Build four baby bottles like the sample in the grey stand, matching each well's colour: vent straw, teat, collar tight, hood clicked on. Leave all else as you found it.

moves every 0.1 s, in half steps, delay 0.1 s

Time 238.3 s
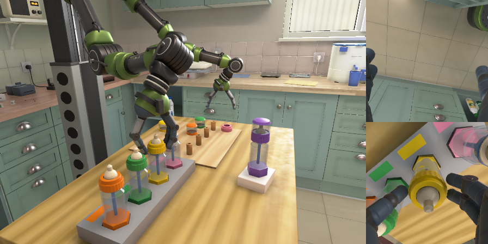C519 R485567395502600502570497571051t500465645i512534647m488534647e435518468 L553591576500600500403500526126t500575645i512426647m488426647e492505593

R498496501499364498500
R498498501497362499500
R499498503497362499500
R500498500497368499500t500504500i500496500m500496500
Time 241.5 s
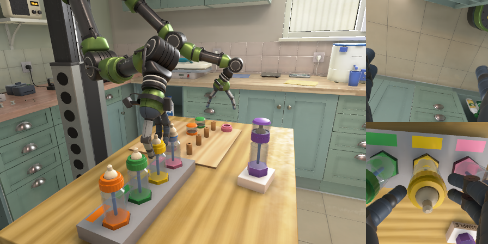C519 R485567395500600503517497598053t500464645i512535647m488535647e429522472 L553591576500600500403500526126t500575645i512426647m488426647e492505593

R500496500497382499500t500505500i500495500m500495500
R499496498496420497500
R497498499497458499500t500505500i500495500m500495500
R498498501499486498500t500505500i500495500m500495500
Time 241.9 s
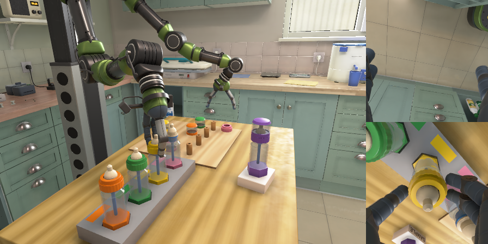C519 R485567395499600502455498589045t500469645i512531647m488531647e422525475 L553591576500600500403500526126t500575645i512426647m488426647e492505593

R496500502500522500500t500505500i500495500m500495500
R496500502500568500500t500501500i500499500m500495500
R496500502500606500500t500503499i500498499m500497499
R496500502500628500500t500508497i500494498m500494498
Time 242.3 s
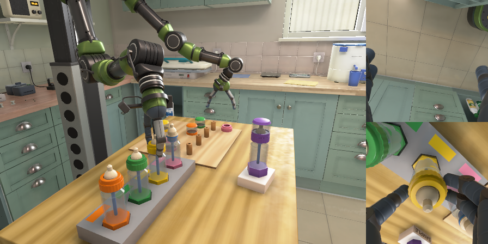C519 R485567395500600503482497598041t500470646i512529647m488528647e425524475 L553591576500600500403500526126t500575645i512426647m488426647e492505593

R496502500500638500500t500514496i500491498m500491497
R498500501498640501500i500491498
R498500501498642501500m500491498
R496500502498642501500
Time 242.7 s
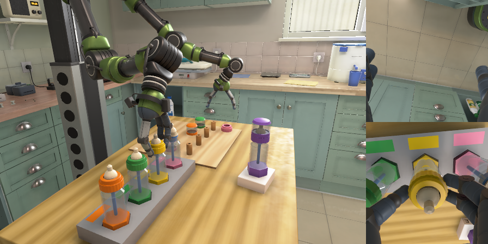C519 R485567395502600502559497581039t500472644i512528646m488527646e433519469 L553591576500600500403500526126t500575645i512426647m488426647e492505593

R496498502499618503500t500506499i500495499m500495499
R496496502499578503500t500501500i500500501m500499500
R496496502501538502500t500498500i500502500m500502500
Rt500497500i500503500m500503500
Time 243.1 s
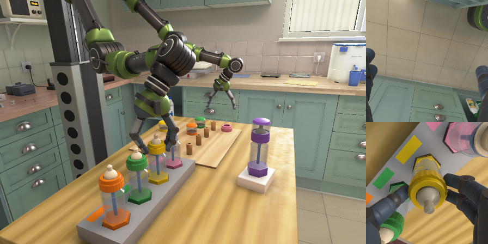C519 R484567395502600501592498539042t500470645i512529647m488529646e438514463 L553591576500600500403500526126t500575645i512426647m488426647e492505593

Rt500496500i500504500m500504500
Rt500496500i500505500m500505500
Rt500496500
Rm500503500
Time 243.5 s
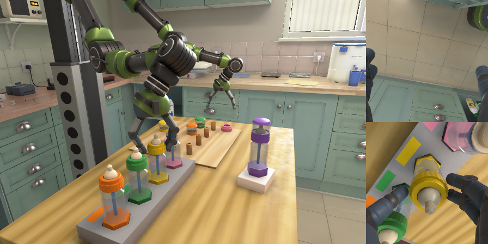C519 R484567395502600501593498537051t500466645i512534646m488533646e438514463 L553591576500600500403500526126t500575645i512426647m488426647e492505593

R501498502500492500500t500498501
R501498502500456500500
R501498502499412498500
R498496501499380498500
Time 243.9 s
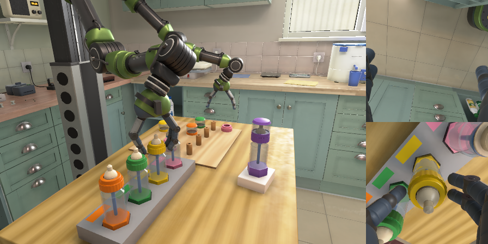C519 R485567395502600502587498550054t500464646i512535646m488535646e438514464 L553591576500600500403500526126t500575645i512426647m488426647e492505593

R498496501497366499500
R496496502497362499500
R499498503497362499500
R499496503497362499500
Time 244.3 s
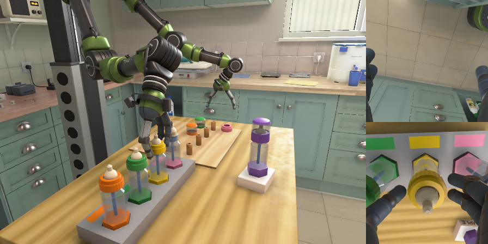C519 R485567395501600503517497598054t500464646i512535646m488535646e428523473 L553591576500600500403500526126t500575645i512426647m488426647e492505593

R500496500497370499500t500504500i500496500m500496500
R499496498497402499500t500505500i500495500m500495500
R499498498497440499500t500505500
Rt500506500i500495500m500495500
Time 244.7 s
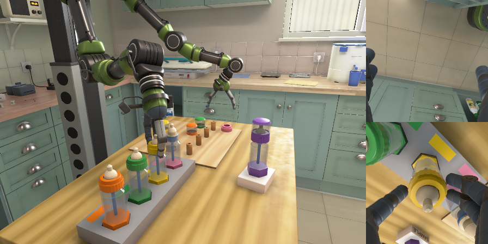C519 R485567395499600502460497592047t500467646i512532646m488531646e423525475 L553591576500600500403500526126t500575645i512426647m488426647e492505593

R496500502499498498500t500506500i500495500m500495500
R496500502500538500500t500506500i500499500m500495500
R495500503500574500500t500506498i500496499m500496499
R496500502500602500500t500518494i500486497m500487497
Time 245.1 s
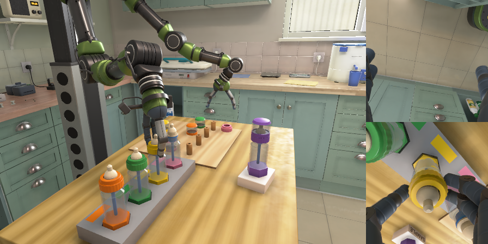C519 R485567395499600502464498593041t500471646i512530647m488529647e423525475 L553591576500600500403500526126t500575645i512426647m488426647e492505593

R496500502498612501500t500529488i500477493m500478493
R497500499498600501500t500531487i500475492m500475492
R498498501498582501500i500474491m500474491
R498498501498566501500
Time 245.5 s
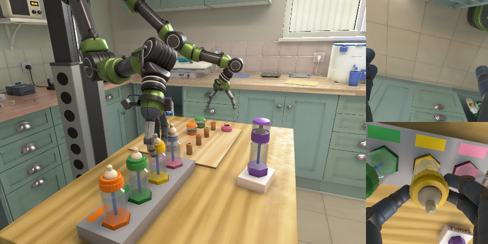C519 R485567395501600502523498597037t500474645i512529646m488528646e428523473 L553591576500600500403500526126t500575645i512426647m488426647e492505593

R498498501498556501500
R498498501500550500500
R498498501500546500500
R496498502500542500500
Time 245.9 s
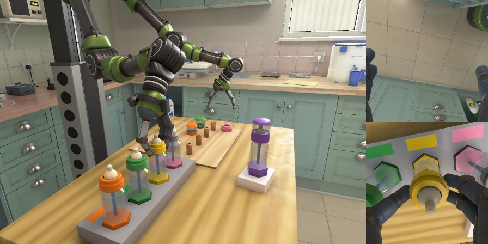C519 R485567395501600502553498585037t500474645i512529646m488528646e432520470 L553591576500600500403500526126t500575645i512426647m488426647e492505593

R496498502500538500500
R496498502498528501500
hold
hold
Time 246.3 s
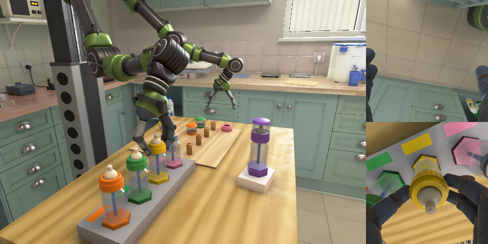C519 R485567395502600501568498573037t500474645i512529646m488528646e434518468 L553591576500600500403500526126t500575645i512426647m488426647e492505593

hold
hold
R499498503500516500500
R499498503500526500500
R496498502500534500500
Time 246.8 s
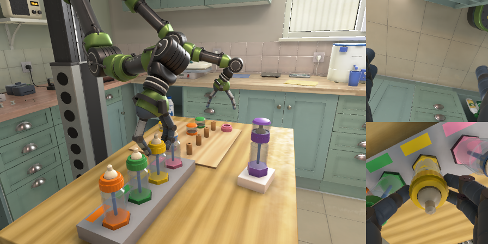C519 R485567395502600501572498569037t500474645i512528646m488528646e435518468 L553591576500600500403500526126t500575645i512426647m488426647e492505593

R496498502500536500500
R496498502500528500500
hold
hold
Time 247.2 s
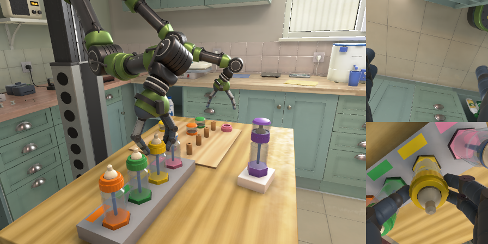C519 R484567395502600501580497559037t500474645i512528646m488528646e436517466 L553591576500600500403500526126t500575645i512426647m488426647e492505593

hold
hold
R499498503498518501500
R499498503498528501500
R499498503500530500500
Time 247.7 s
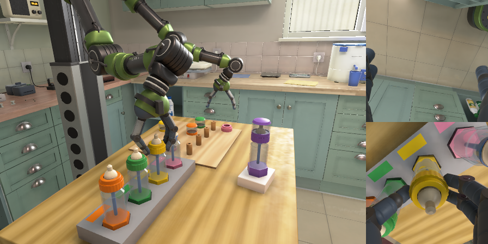C519 R484567395502600501582498557037t500473645i512528646m488528646e436516466 L553591576500600500403500526126t500575645i512426647m488426647e492505593

R499498503500526500500t500523492i500480495m500480494
Rt500508498i500493499m500493499
R498500501t500499500i500501500m500501500
R498500501500510500500t500498500i500502500m500502500
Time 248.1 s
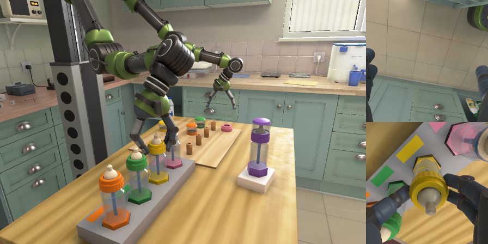C519 R484567395502600501588498548040t500472645i512528646m488529647e437515465 L553591576500600500403500526126t500575645i512426647m488426647e492505593

Rt500498500i500504500m500502500
Rt500497500i500505500m500503500
Rt500493500i500507500m500505500
Rt500493500i500505500
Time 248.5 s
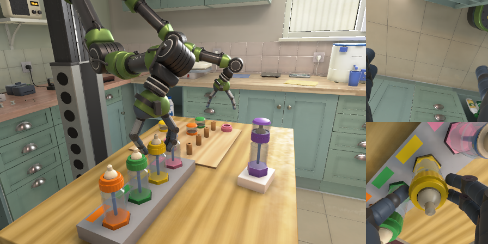C519 R484568395502600501589498545046t500469645i512533646m488532647e438515464 L553591576500600500403500526126t500575645i512426647m488426647e492505593

Ri500502500
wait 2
R499496503t500500501
R499496503500492500500
R498494501500454500500
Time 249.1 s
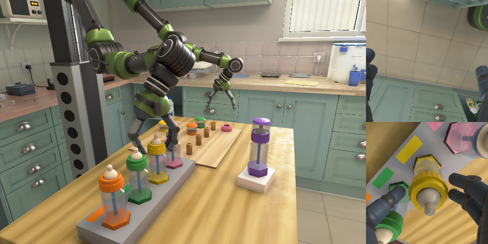C519 R484567395502600501589498545056t500463645i512536646m488535647e438515464 L553591576500600500403500526126t500575645i512426647m488426647e492505593

R498494501500418500500
R498484501498424501500
R497472504
R501452506498482501500
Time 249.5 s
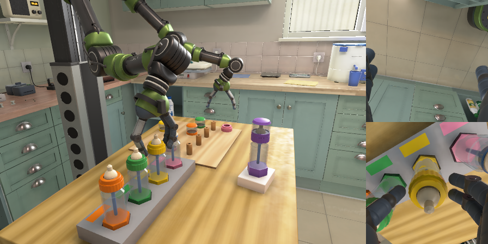C519 R485567395502600502569497572056t500463646i512536646m488535647e434518468 L553591576500600500403500526126t500575645i512426647m488426647e492505593

R506436511500492500500
R512426523500492500500
R519426537500488500500
R531438556500482500500
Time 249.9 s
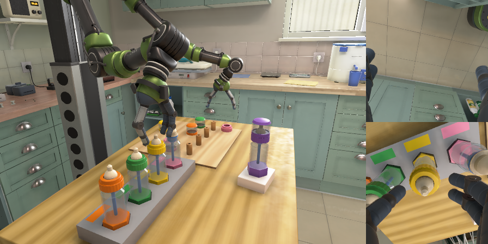C519 R485557396501600501562498578056t500463646i512536646m488535647e435518469 L553591576500600500403500526126t500575645i512426647m488426647e492505593

R540454574500476500500
R551474591500470500500
R559494602500464500500
R565512608500460500500
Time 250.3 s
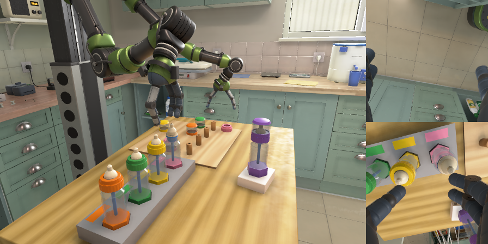C519 R492549407501600501552498586056t500463646i512536646m488535647e436520473 L553591576500600500403500526126t500575645i512426647m488426647e492505593

R567524612500458500500
R566532615500458500500
R566536615500458500500
R566538615500458500500
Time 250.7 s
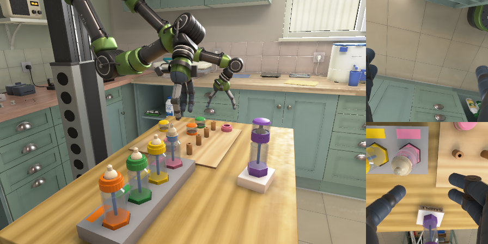C519 R504552426500600501530499595056t500463646i512536646m488535647e436522482 L553591576500600500403500526126t500575645i512426647m488426647e492505593

R568538614500458500500
R567540612499458498500
R565540613501458497500t500499500i500501501m500502500
R565540613502458499500
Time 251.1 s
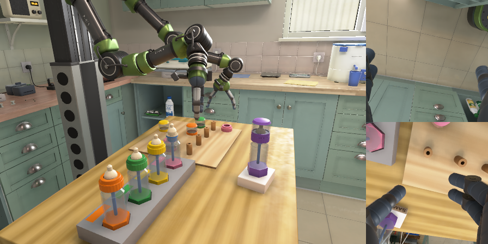C519 R515559445499600500505500600056t500463646i512536646m488535647e437524490 L553591576500600500403500526126t500575645i512426647m488426647e492505593

R566538615502460499500i500501500
R568538614499460498500
R568540614499460498500
R567540612499460498500
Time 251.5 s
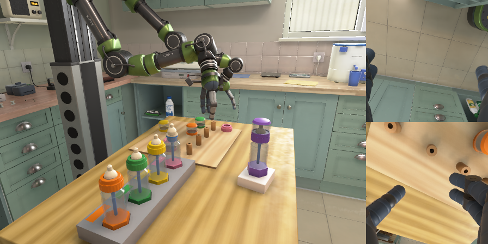C519 R529567467499600500478500598058t500462646i512537646m488537647e441523498 L553591576500600500403500526126t500575645i512426647m488426647e492505593

R565542613502462499500
R563544609502464499500
R561548606501466497500
R556548595501468497500
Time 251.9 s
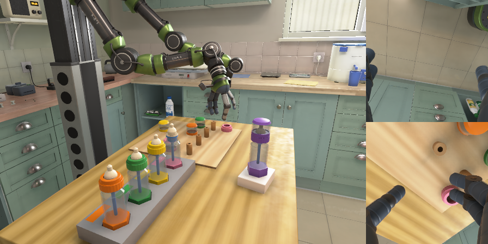C519 R540574486499600500457500590058t500462646i512537646m488537646e447519503 L553591577500600500403500526126t500575645i512426647m488426647e492505593

R547548582501474497500
R533544559500480500500
R520538539500488500500
R510524520
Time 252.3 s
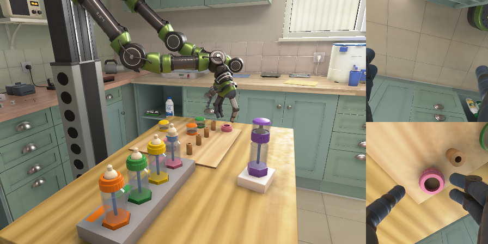C519 R548582498499600500445500583058t500462646i512537646m488537646e452516507 L553591577500600500403500526126t500575645i512426647m488426647e492505593

hold
R498502501501498497500
hold
hold
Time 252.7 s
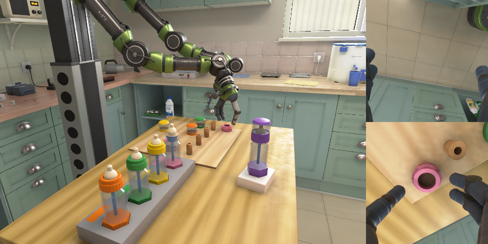C519 R549585500500600500442500582058t500462646i512537646m488537646e453515508 L553591577500600500403500526126t500575645i512426647m488426647e492505593

hold
R497508499
R496520497
R496530497
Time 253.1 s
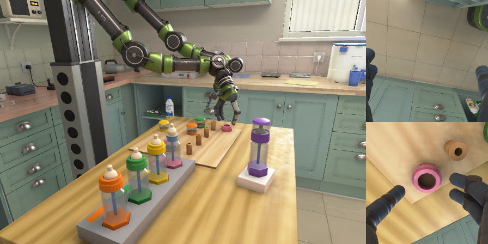C519 R549586500500600500442500582058t500462646i512537646m488537646e453515508 L553591577500600500403500526126t500575645i512426647m488426647e492505593

R496536497
R497532499
R497526499t500504500i500496500m500496500
R497516499t500505500i500495500m500495500
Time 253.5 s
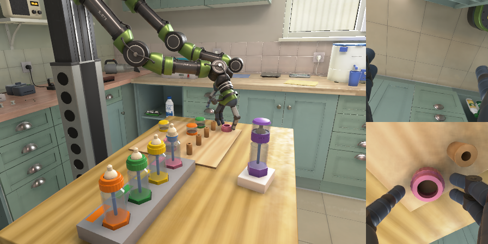C519 R549592500500600500442500582058t500462646i512537646m488537646e455514508 L553591577500600500403500526126t500575645i512426647m488426647e492505593

R497510499t500505500m500495500
Rt500505500i500495500m500495500
Rt500505500i500495500m500495500
Rt500506500i500495500m500495500
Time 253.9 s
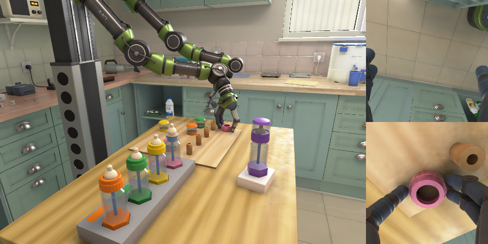C519 R549594500500600500442500582046t500468646i512531646m488531647e456514508 L553591577500600500403500526126t500575645i512426647m488426647e492505593

Rt500506500i500495500m500495500
Rt500501500i500501500m500499500
Rt500506498i500497499m500497499
R496492502t500511496i500492498m500493498
R498482501t500514495i500489497m500489497
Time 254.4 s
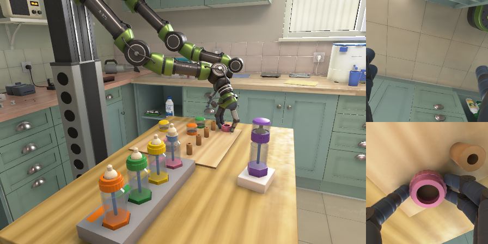C519 R549594500500600500442500582042t500470646i512530647m488529647e456514508 L553591577500600500403500526126t500575645i512426647m488426647e492505593

R495460496t500513497i500489498
R490440489t500512497
R481424476
R469414457i500489498
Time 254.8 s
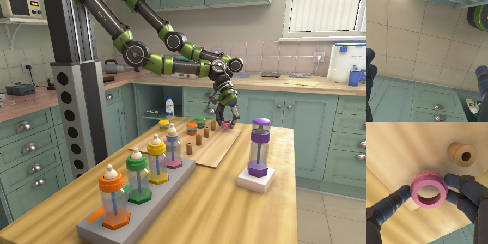C519 R549587499500600500442500582039t500472645i512529646m488529646e452516507 L553592577500600500403500526126t500575645i512426647m488426647e492505593

R455416435501498502500
R443420417
R436428402501496502500
R430438394
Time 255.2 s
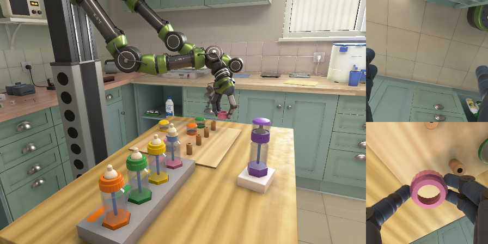C519 R541573488500600500442500581039t500472645i512529647m488529646e443522502 L553591577500600500403500526126t500575645i512426647m488426647e492505593

R427446389
R423454387
R423458387
R423460387
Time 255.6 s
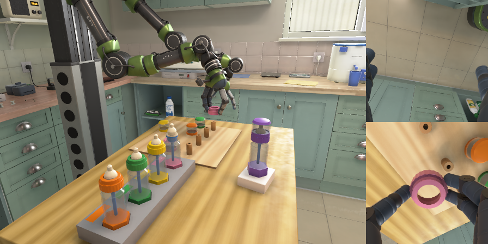C519 R529564469500600501441499580039t500472645i512529647m488529646e434526497 L553591576500600500403500526126t500575645i512426647m488426647e492505593

R423460387501500502500
R423460387
R422460385501502502500
R422460385
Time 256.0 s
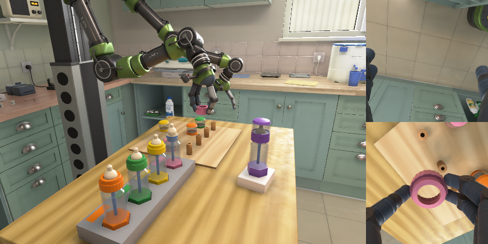C519 R517558450499600501441498580039t500472645i512529647m488529646e428527492 L553591576500600500403500526126t500575645i512426647m488426647e492505593

R422462385
R425466386500502500500
R428472391
R432480400500504500500
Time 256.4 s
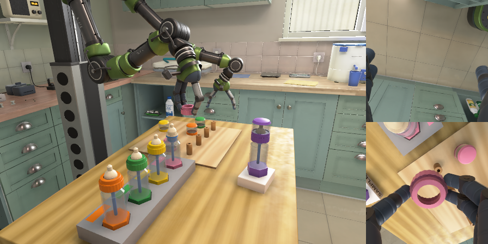C519 R505552432499600502441498581039t500472645i512529647m488529646e426527487 L553591576500600500403500526126t500575645i512426647m488426647e492505593

R444492418
R458506441
R474512464
R487510484
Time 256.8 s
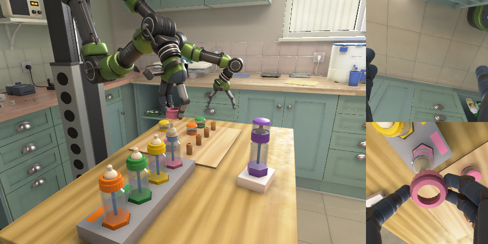C519 R496551417499600502443498582039t500472645i512529647m488529646e424527482 L553591576500600500403500526126t500575645i512426647m488426647e492505593

R494504497
hold
hold
hold
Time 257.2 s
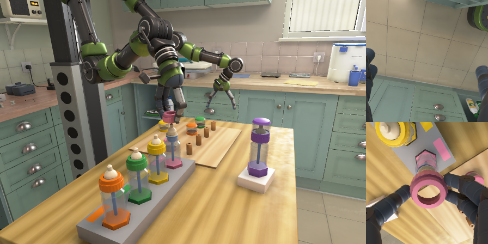C519 R494552415499600502443498582039t500472645i512529647m488529646e424527482 L553591576500600500403500526126t500575645i512426647m488426647e492505593

R498510501
R498522501
R498534501
R498542501
R498542501
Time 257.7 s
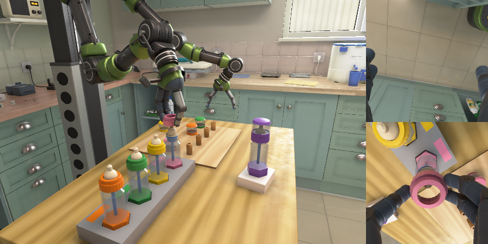C519 R494556415499600502443498582039t500472645i512529647m488529646e422527483 L553591576500600500403500526126t500575645i512426647m488426647e492505593

R498538501
R498530501
R498524501t500511498i500488497
R499518503
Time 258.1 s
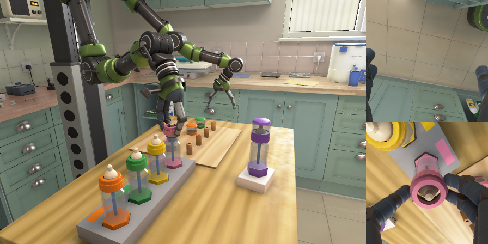C519 R494563414499600502443498582039t500472645i512529647m488528646e421528484 L553591576500600500403500526126t500575645i512426647m488426647e492505593

R499512503
hold
hold
hold
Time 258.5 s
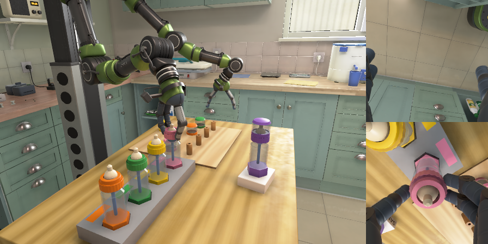C519 R494564415499600502443498582039t500472645i512529646m488528646e421528484 L553591576500600500403500526126t500575645i512426647m488426647e492505593

R496502502503542501500
R494502501503584501500
R496502500500616500500
R496502502498626501500
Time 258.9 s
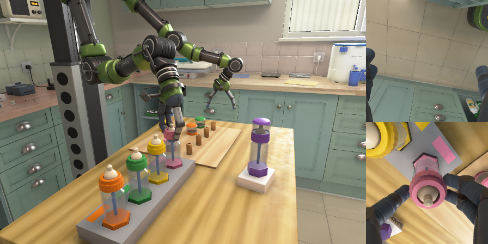C519 R494565415500600503468497595039t500472645i512529646m488528646e424527483 L553591576500600500403500526126t500575645i512426647m488426647e492505593

R496502502498630501500
R496502502500630500500
R494502501500632500500
R495502503500626500500t500509498i500492498m500492498
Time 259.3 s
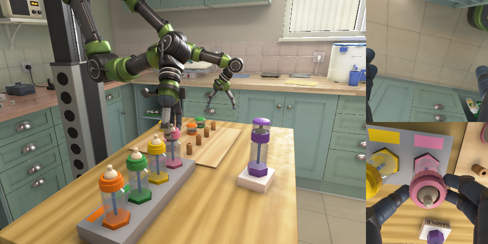C519 R494565415502600502540497591039t500472645i512529646m488528646e432523479 L553591576500600500403500526126t500575645i512426647m488426647e492505593

R495502503497592499500t500503500i500497500m500497500
R496502502494554497500t500499500i500501500m500501500
R497502504486520491500t500498500i500502500m500502500
R496504505482498487500t500496500i500503500m500503500
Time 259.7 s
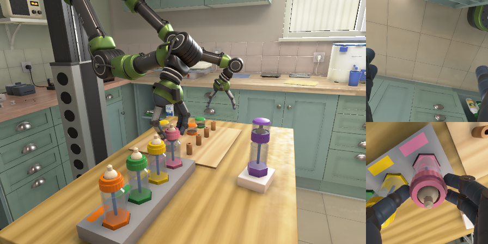C519 R494565415505600498579497561042t500471645i512530646m488530646e435522477 L553591576500600500403500526126t500575645i512426647m488426647e492505593

R496502502485460488500t500496500i500504500m500504500
R496498502492422493500t500494500i500505500m500505500
R498496501498394496500t500496500i500503500m500503500
R497498499499380498500m500502500
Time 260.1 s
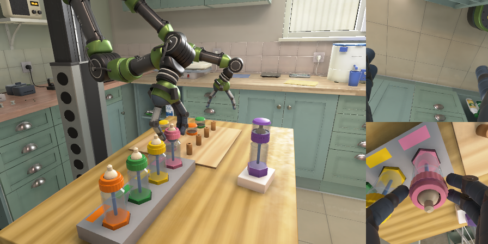C519 R494566415511599493566498575050t500466645i512534646m488533646e429525482 L553591576500600500403500526126t500575645i512426647m488426647e492505593

R498498496499374498500
R499498498497372499500
R501496497497372499500
R499498498498380496500t500504500i500496500m500496500
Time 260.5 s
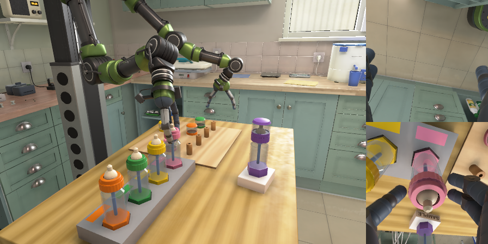C519 R494565415513599503499497600053t500464645i512535646m488535646e421528485 L553591576500600500403500526126t500575645i512426647m488426647e492505593

R501496497498408496500t500505500i500495500m500495500
R499498498498444496500t500505500
Rt500505500i500495500m500495500
R496500502500500500500t500505500i500495500m500495500
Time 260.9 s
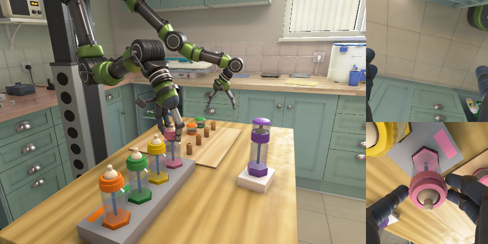C519 R494565415511599510443498582044t500469645i512531646m488530646e418528484 L553591576500600500403500526126t500575645i512426647m488426647e492505593

R496500505500544500500t500502500i500500501m500495500
R496500505500588500500t500503499i500498500m500498500
R496500505500620500500t500508498i500494499m500495499
R497502504498634501500t500514496i500490497m500491497
